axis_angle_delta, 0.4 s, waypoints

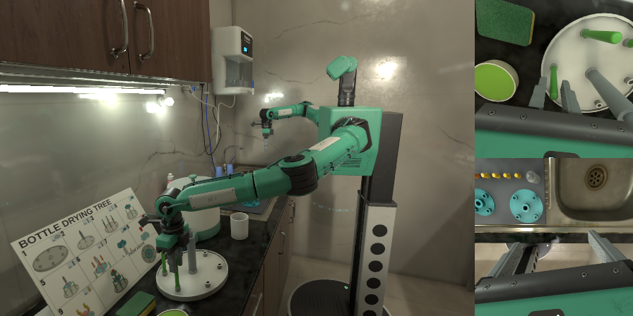R 436 -378 291, 0 0 -100, 0 -100 0, 110. L 663 621 107, 0 -1 -100, -17 -98 1, 24. Base. Camera 357 1268 609, 16 -96 -23, -99 -16 -2

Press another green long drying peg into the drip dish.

right position: 0.1 0.0 0.0
left position: -0.3 -0.5 6.3; rotation: 0.56 0.67 -0.48 0.2
base: 0.0 0.0 0.0
